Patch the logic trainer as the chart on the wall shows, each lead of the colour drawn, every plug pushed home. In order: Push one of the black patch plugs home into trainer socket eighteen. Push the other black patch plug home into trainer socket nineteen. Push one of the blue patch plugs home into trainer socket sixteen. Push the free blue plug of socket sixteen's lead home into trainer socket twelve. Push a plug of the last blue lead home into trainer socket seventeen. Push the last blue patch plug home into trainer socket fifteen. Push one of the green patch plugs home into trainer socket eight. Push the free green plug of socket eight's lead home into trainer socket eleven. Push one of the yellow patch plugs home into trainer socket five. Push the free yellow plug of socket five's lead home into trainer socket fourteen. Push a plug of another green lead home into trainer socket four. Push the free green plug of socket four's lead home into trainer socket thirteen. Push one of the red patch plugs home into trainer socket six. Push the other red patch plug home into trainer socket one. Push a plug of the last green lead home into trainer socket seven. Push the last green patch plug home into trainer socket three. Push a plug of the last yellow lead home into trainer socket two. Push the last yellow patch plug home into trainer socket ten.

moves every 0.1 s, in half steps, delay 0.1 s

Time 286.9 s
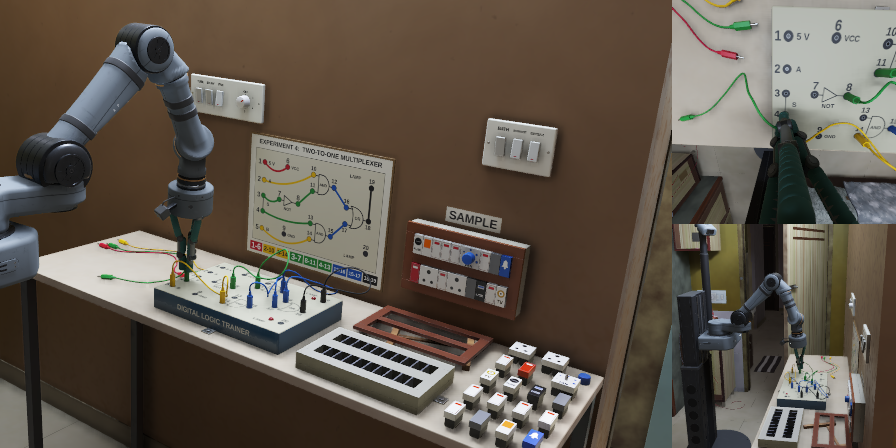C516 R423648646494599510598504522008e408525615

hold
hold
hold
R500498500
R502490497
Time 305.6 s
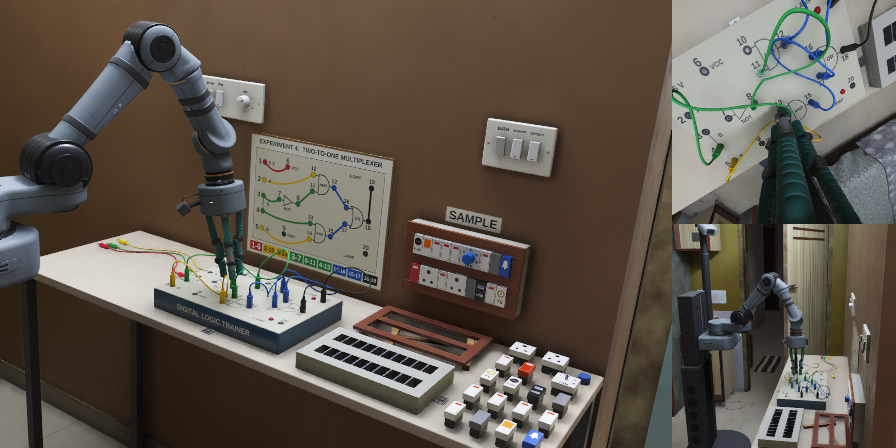C516 R451640628517598494594482470025e409521607

R470428533491488498500
R453442552484482495500
R446472569479476492500
R441500578477472490500
R440518580477472490500
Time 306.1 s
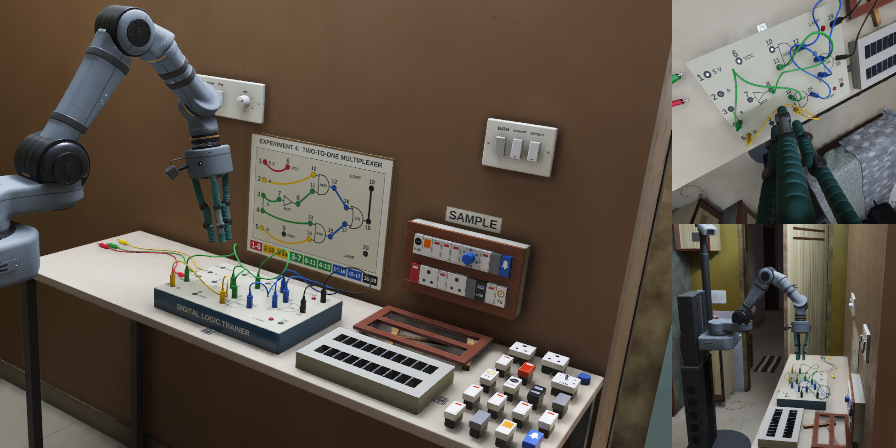C516 R441626640523596486596476488025e395519616

R440524580477472490500
R439528579477472490500
R439534579480474490500
R441538578482474491500
R443540577482474491500
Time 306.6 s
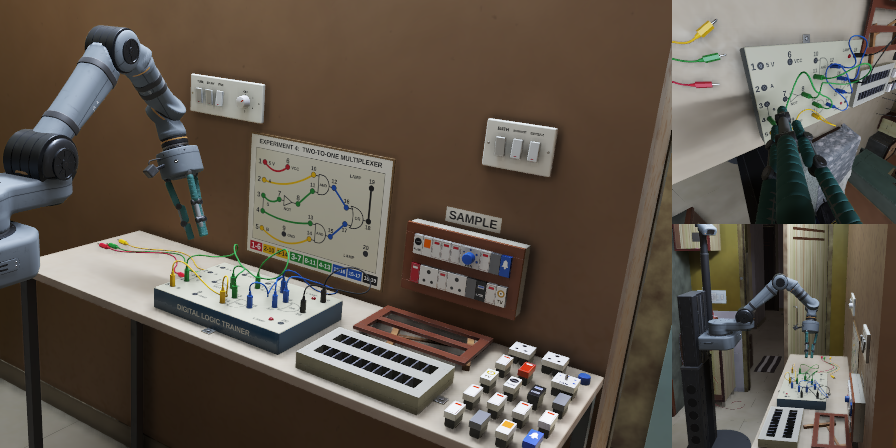C516 R424633662536589473593468518025e382534640

R443544577482476491500
R444546575483476492500
R448550573485476494500
R450554570486478492500
R457554558488480493500
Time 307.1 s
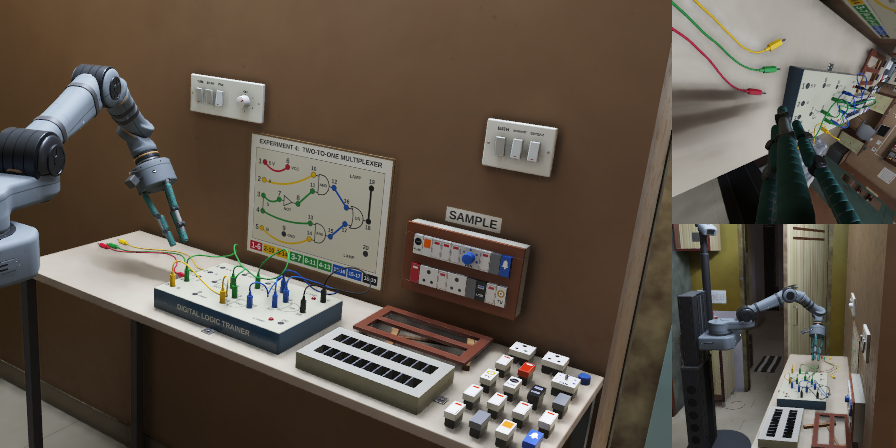C516 R409646683548581467584467544025e365560658

R466550545489484494500
R481536528494488495500
R490524517497492498500
R497510510
hold
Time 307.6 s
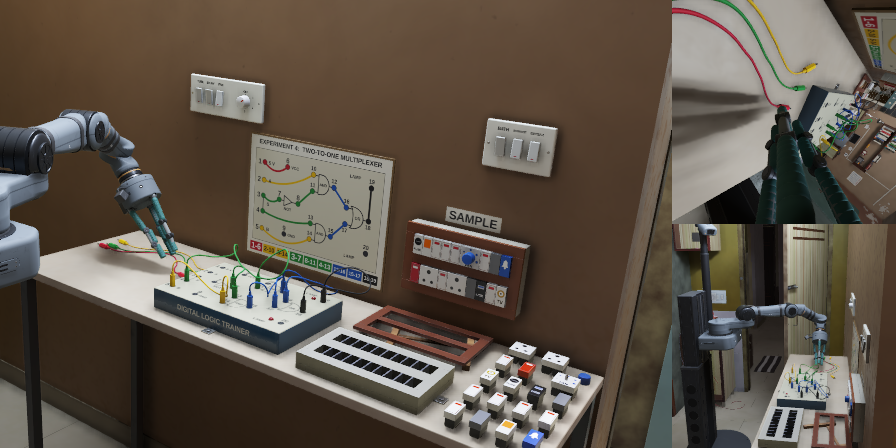C516 R402656691555576466577469555025e358579661

hold
hold
R505504496
R514508488502504501500
R530512480502508501500
